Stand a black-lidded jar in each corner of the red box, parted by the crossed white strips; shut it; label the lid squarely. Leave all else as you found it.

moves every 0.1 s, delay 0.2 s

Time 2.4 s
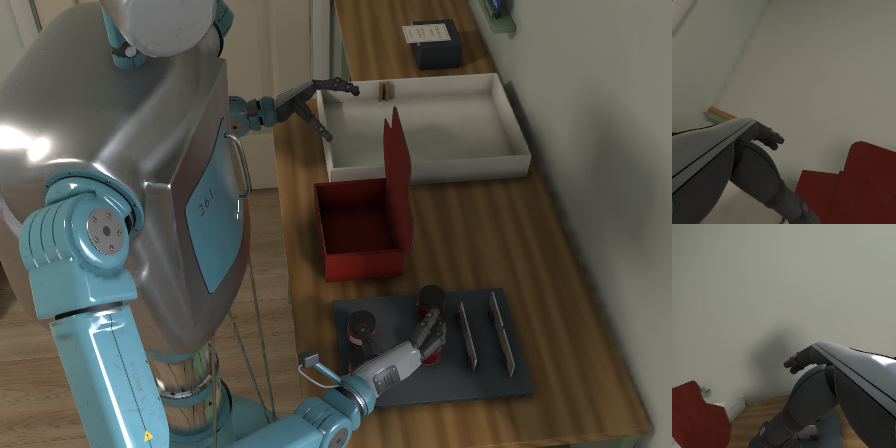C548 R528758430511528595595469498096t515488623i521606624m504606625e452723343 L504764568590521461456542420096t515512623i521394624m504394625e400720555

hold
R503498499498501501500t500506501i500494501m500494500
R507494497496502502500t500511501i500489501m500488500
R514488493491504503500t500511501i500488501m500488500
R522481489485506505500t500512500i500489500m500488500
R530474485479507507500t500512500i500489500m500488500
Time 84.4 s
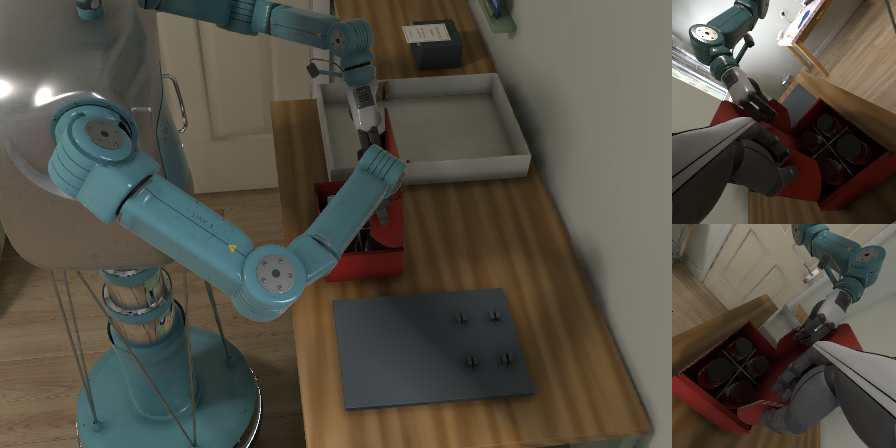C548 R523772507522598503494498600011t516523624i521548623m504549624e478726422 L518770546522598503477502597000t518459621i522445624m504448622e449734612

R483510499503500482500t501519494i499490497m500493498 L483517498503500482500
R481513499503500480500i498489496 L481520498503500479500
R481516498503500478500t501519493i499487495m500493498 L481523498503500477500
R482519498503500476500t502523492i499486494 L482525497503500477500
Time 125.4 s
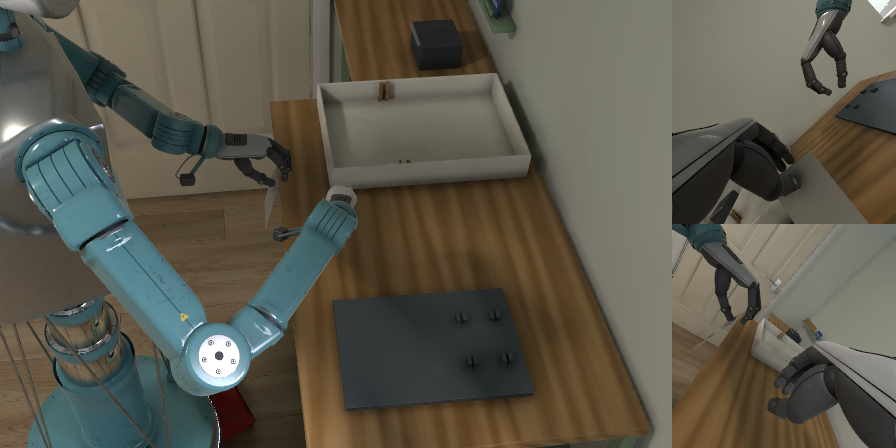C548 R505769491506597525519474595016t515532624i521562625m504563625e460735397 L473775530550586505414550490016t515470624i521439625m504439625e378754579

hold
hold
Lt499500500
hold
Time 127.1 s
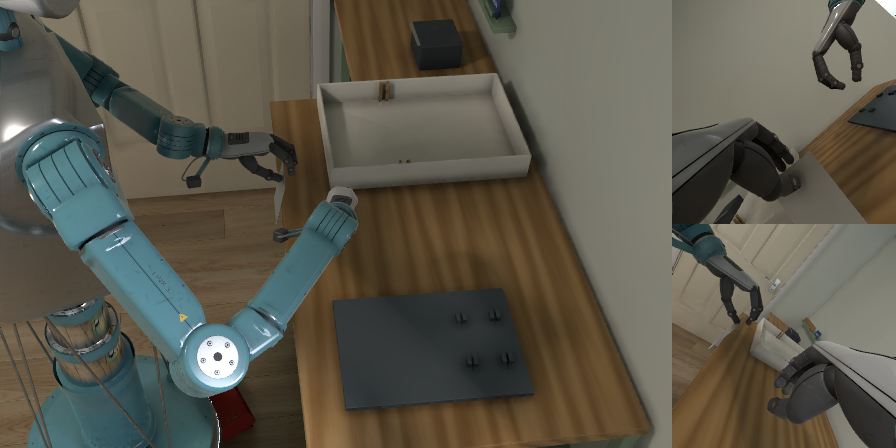C548 R505769491505597525520474595016t515532624i521562625m504563625e461735397 L479777539568573506428568488016t515470624i521439625m504439625e371757579

L515513526500498480500e499506489
R499501502501501500500 L514514521500499484500
R498503505501503501500 L511516515499500488500
R496507510502505502500 L506517508499500493500t500499500
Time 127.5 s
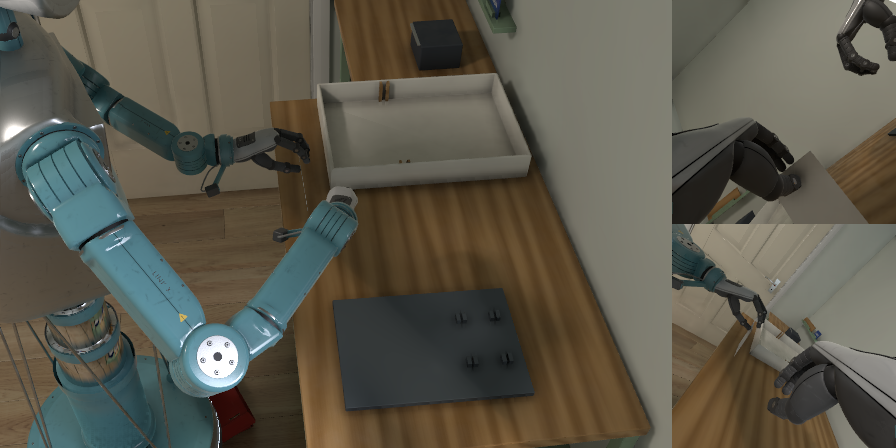C548 R505769492506597525520474594016t515532624i521562625m504563625e460735397 L486782550585552508449585487016t515470624i521439625m504439625e371759576

R495510515502507502500 L501517502
R493513520503510502500 L494515499
R491515524504512502500 L488513498
R491516526504512503500 L484513498
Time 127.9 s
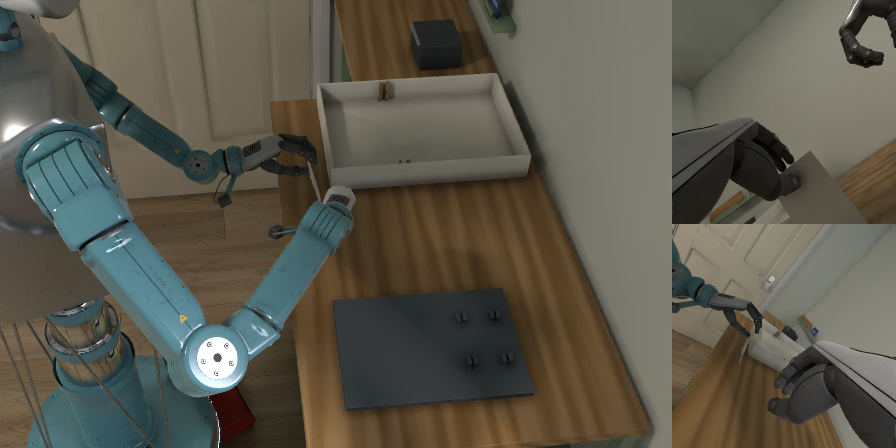C548 R503772496505596527528473592016t515532624i521562625m504563625e459740400 L487788552588547508455588486015t515469624i521439625m504439625e374759574

R491517526504512503500 L483513497
R491517526504513503500 L484514498t499501500
R490517526504513503500 L485515498
R490517526504513503500 L487515499
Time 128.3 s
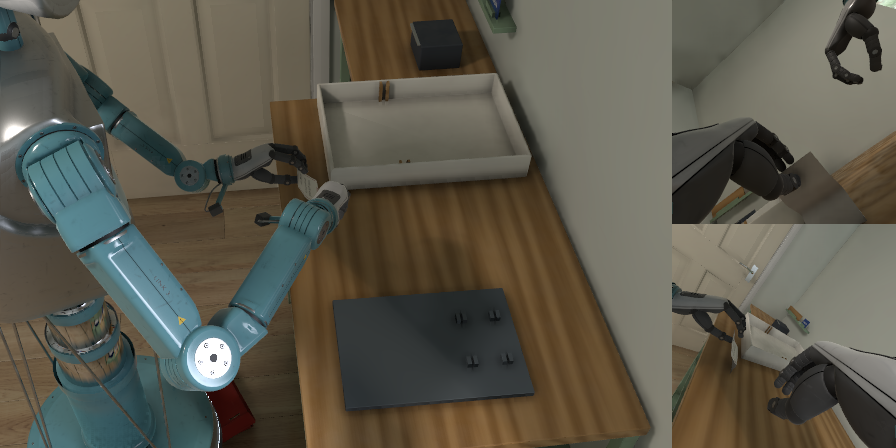C548 R499779507506595532545469584016t515532624i521562625m504563625e452751409 L481794551588547508454588486015t516469624i521439625m504439625e370760573

R491517526504512503500 L489516499
R491517526503512503500 L491515499
R491517526503513503500 L494513499
R491517526504513502500 L496509499
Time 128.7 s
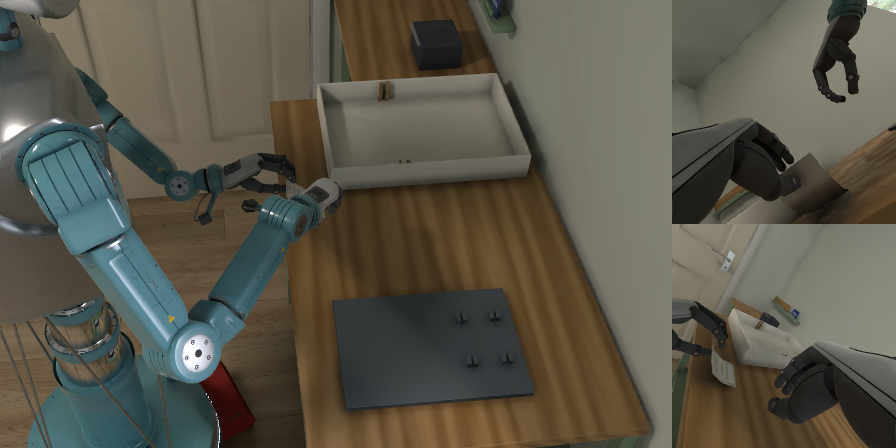C548 R495786518507593536560467573016t515532624i521562625m504563625e441761422 L476800550588547508455588486016t515470624i521439625m504439625e368761572

R491516525504512502500e473512531 L498506499
R491515523503511502500e481507526 L499503500
R493513520503510502500e487504520
R495509514502507502500e492502514 Lt501500500
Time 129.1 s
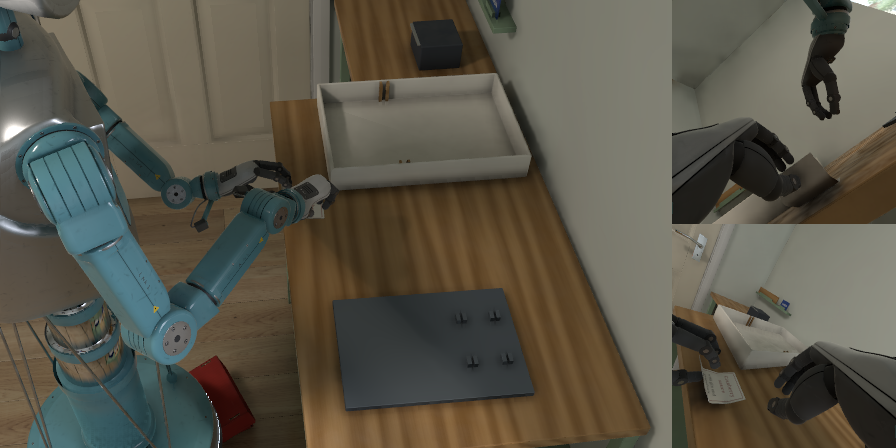C548 R491793529510592539574467559016t515532624i521562625m504563625e431767435 L474803550588547508454588486016t515470624i521439625m504439625e369762571

R497506509501504501500e496501508
R498503505501502500500e498500504
hold
hold
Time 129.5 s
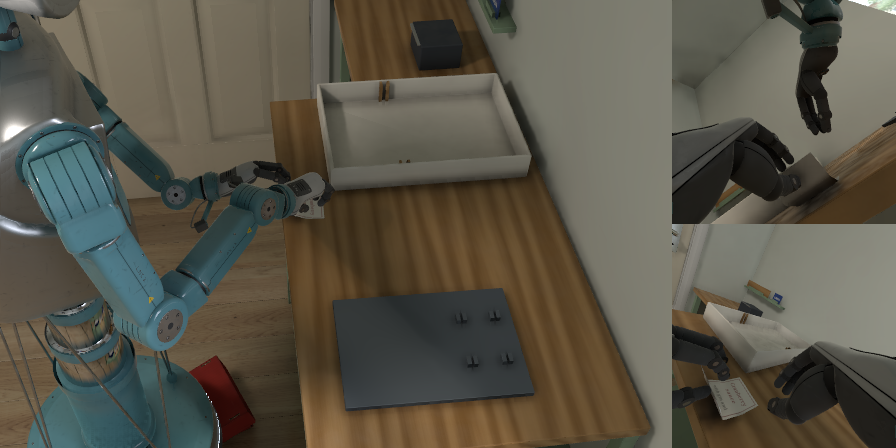C548 R489796534512591540579467551016t515532624i521562625m504563625e428767439 L474803550588547508454588486016t515470624i521439625m504439625e369762571

hold
R499502502 L499501500
R497504505e503499502 L498502499
R494508511e505499504 L496504499
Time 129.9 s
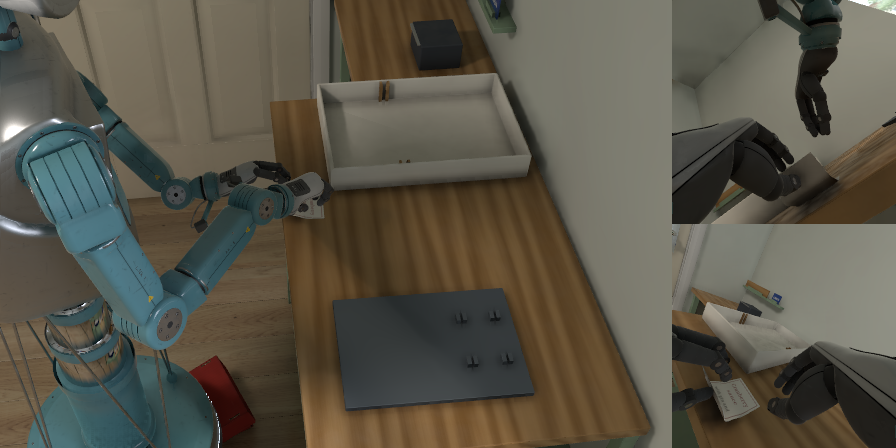C548 R489797534512591541579467551016t515532624i521562625m504563625e428767439 L474803550588547508454588486016t515470624i521439625m504439625e369761571

R492512515e506499507 L495505499
R491514518e504499510 L496507499t500499500
R490514518e504499511 L498507500
R491514516e504498511 L499505500
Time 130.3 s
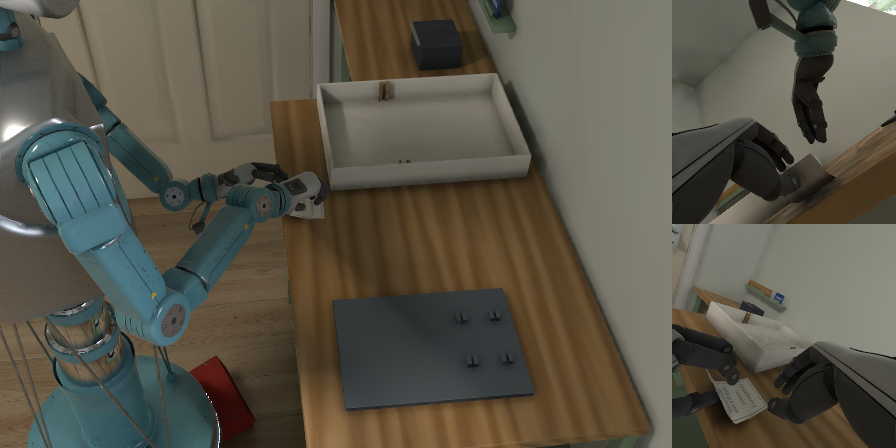C548 R487800539512591540579467551016t515532624i521562625m504563625e430767442 L472805550588547508455588486016t515470624i521439625m504439625e368762570

R493515513e500499511 L499504500t501500500
R495516508e497500509
R496515505
R498514502
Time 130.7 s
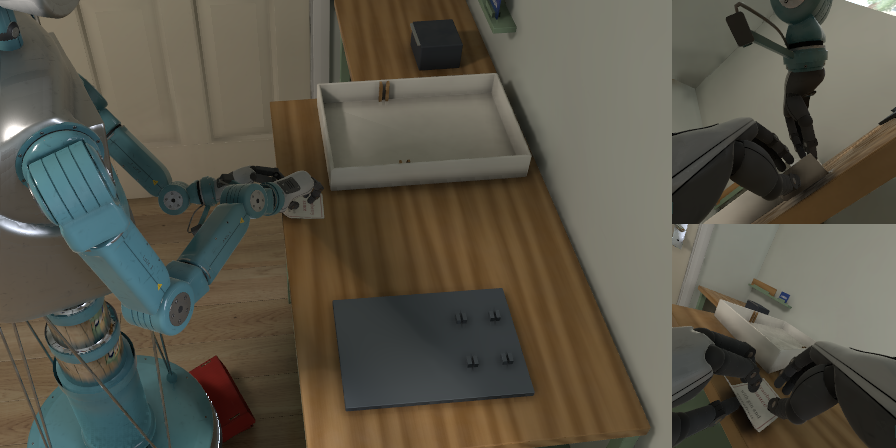C548 R483807545512591540579467551016t515532624i521562625m504563625e430766446 L472807550588547508455588486015t515469624i521439625m504439625e369762569

R499512501 Lt501501500
R500509500
R500508499t500499500
R500506499t500498501
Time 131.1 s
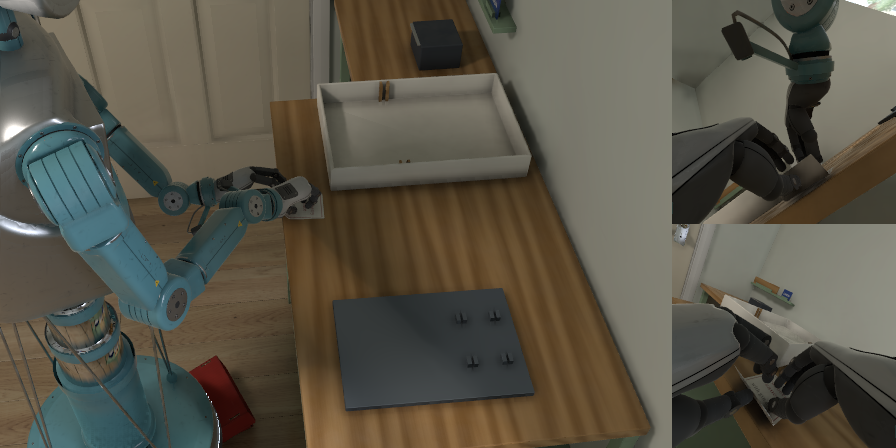C548 R482812546512590541579466551014t515533624i521562625m504563625e429766448 L472808550588547508454588486019t515473625i521439625m504439625e369762569

Rt500496501 Lt501496499
Lt501495499
Rt499494501
Rt499494502 L500500500t501495499
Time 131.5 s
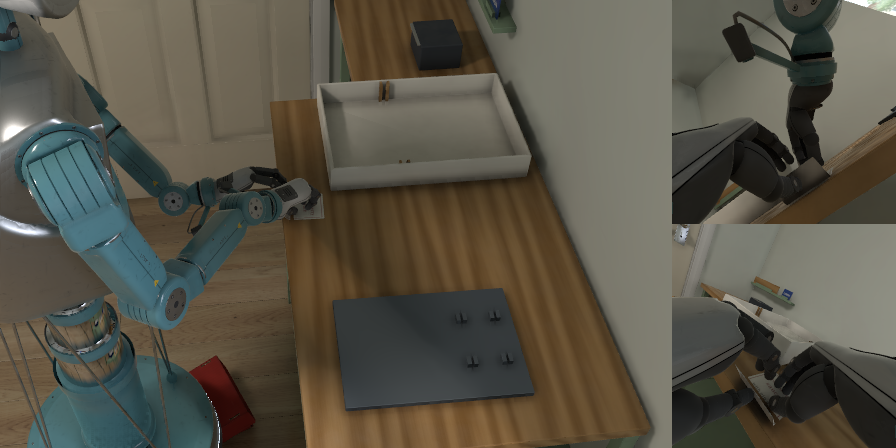C548 R482812546512590541579466551013t516535623i521562625m504563625e429766448 L472807550588547508455588486019t515473625i521439625m504439625e369762569

Rt499493502 Lt501495499
Rt499493502
Rt499492502 Lt500504500i500493500m500493500
Rt499491502 L500502501t500513500i500487500m500488500
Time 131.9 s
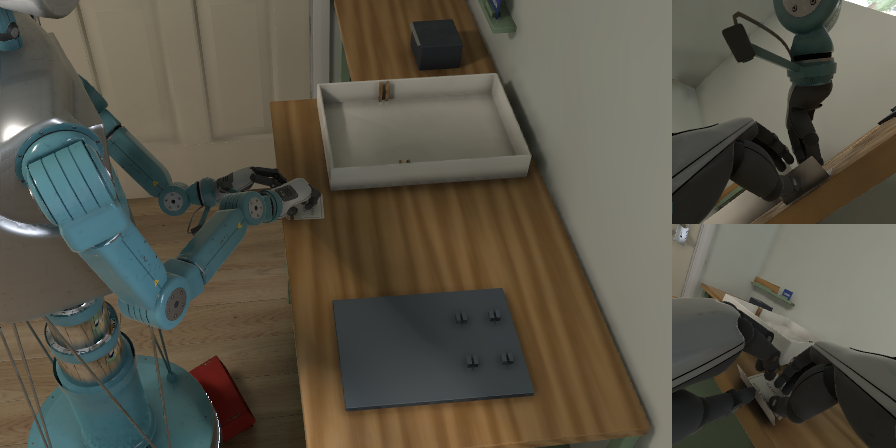C548 R482812546512590541579466551013t516534624i521562625m504563625e429766448 L472807550588547508455588486015t515469624i521439625m504439625e369762569

R500506499 Lt500513500i500487500m500488500
Rt499490502 Lt500508500
Li500497500
L500501500
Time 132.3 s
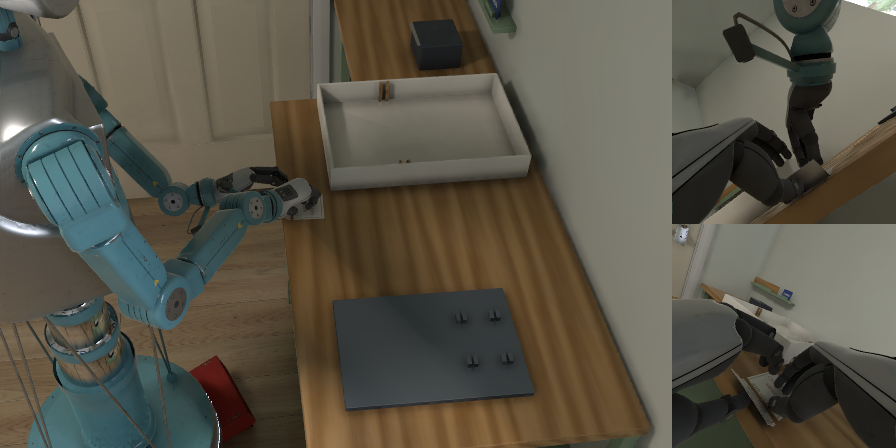C548 R483812546512590541579466551013t516534624i521562625m504563625e429766448 L472808550588547508455588486040t515480624i521425625m504426625e369762569

Rt498489502 L500504500
L499507500
Rt498488502 L499509501
L499511501
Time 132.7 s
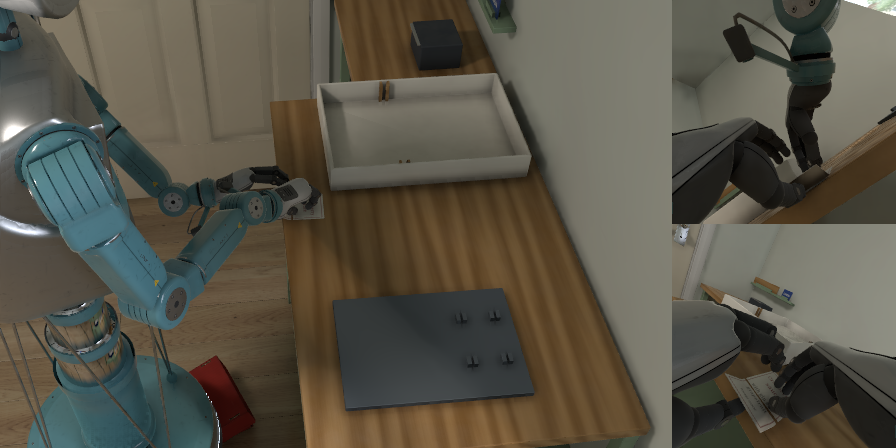C548 R483812546512590541579466551014t515534624i521562625m504563625e429766448 L472809550588547508455588486042t515482624i521425625m504425625e370762568

Rt498488502 L498511501
Rt498487502 L497510500
L493509500
L488507500
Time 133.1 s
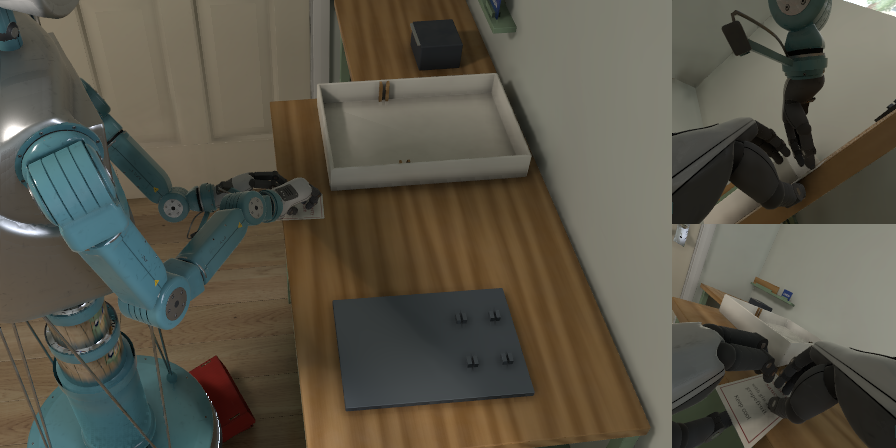C548 R483812546512590541579466551014t515533624i521562625m504563625e429766448 L471813550588547508455588486042t515482624i521425625m504425625e371763565

Rt498487502 L482504500
L478502501
Rt498486502 L479501501
L484501501
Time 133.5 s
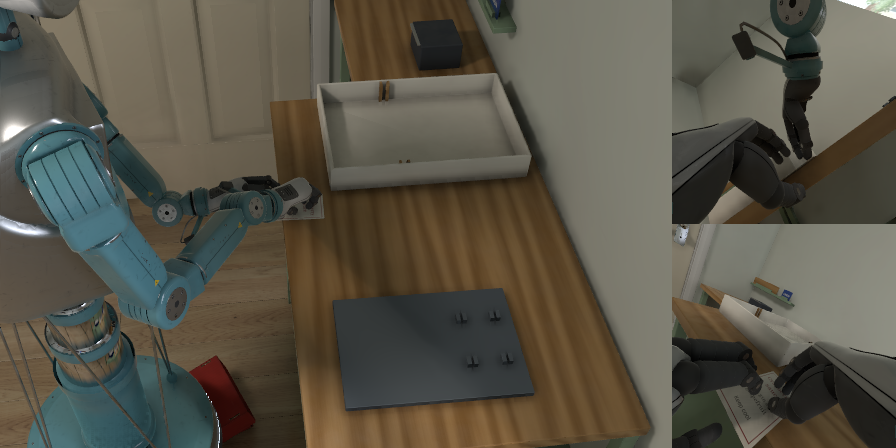C548 R483812546512590541579466551015t515533624i521562625m504563625e429766448 L464815550588547508454588486042t515482624i521425625m504425625e367763567

L491500500
hold
hold
Rt498486503
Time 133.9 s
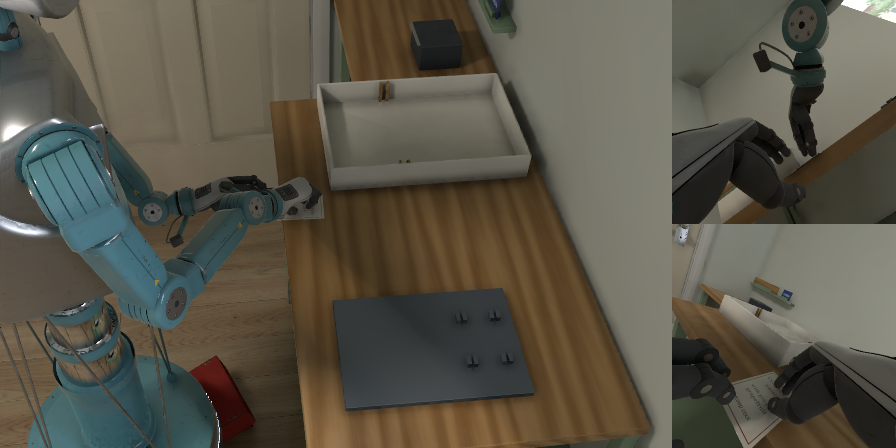C548 R483812547512590541579466551015t515532624i521562625m504563625e429766448 L459815550588547508454588486042t515482624i521425625m504425625e363763568

Rt498485503
R499507498
R499504498
R498500498
R496493496
